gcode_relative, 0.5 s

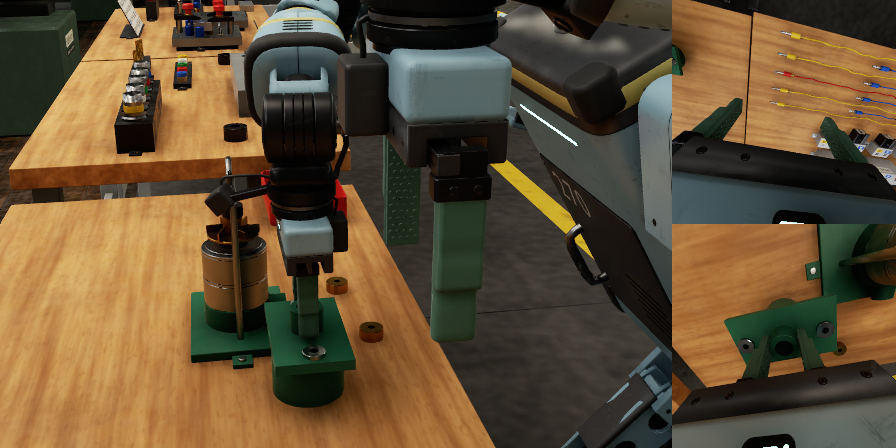R 450 59 90, -1 1 -100, 2 -100 -1, 36. L 419 458 327, 0 0 -100, 0 100 0, 110. Base. Camera 520 867 516, -12 -92 -37, -99 13 -1

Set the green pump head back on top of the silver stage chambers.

T1 G91 G1 X-0.6 Y-7.1 Z30.4 A-0.6 B0.0 C0.0 S26.2
